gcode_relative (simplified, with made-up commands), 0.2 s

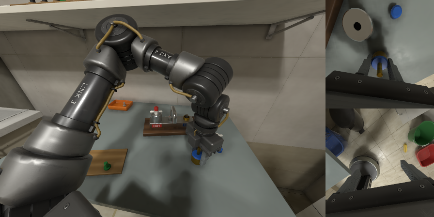R 400 -377 118, 0 0 -100, 0 -100 0, 110. L 414 69 25, 0 -1 -100, -55 -84 1, 41. Base. Head 31 29. Camera 128 46 367, 75 45 -49, 51 -86 0

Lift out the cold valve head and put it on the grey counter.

T2 G91 G1 X0.3 Y-0.1 Z-2.8 A0.0 B0.0 C-0.1 S58.3
